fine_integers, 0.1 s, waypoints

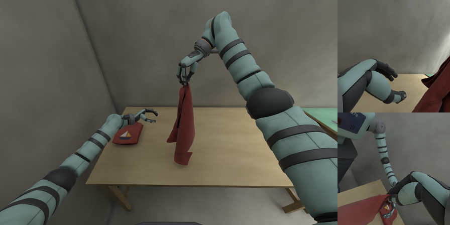R 516 -63 502, -4 10 -99, -36 93 10, 0, tips 10 37 104, 18 39 104, 3 42 106. L 586 79 263, -12 -94 -32, -97 18 -17, 36, tips 13 -16 104, 18 -63 105, 3 -65 105. Base. Head 0 36. Camera 101 0 683, 78 0 -62, 0 -100 0
51621,-6320,50247,5825,-30658,-1621,0,1002,3666,10439,1781,3909,10445,266,4227,10598,58601,7904,26346,12122,-16641,10686,3588,1312,-1563,10417,1791,-6332,10486,324,-6490,10486,0,0,0,-2,6268

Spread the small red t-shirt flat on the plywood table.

50965,-6394,50252,5758,-30655,-1649,0,1824,7116,8334,1475,1714,9145,404,2917,9820,58436,5617,26891,11396,-16805,10856,3573,1312,-1363,10417,1791,-6432,10486,324,-6490,10586,-15,16,-4,-2,6341
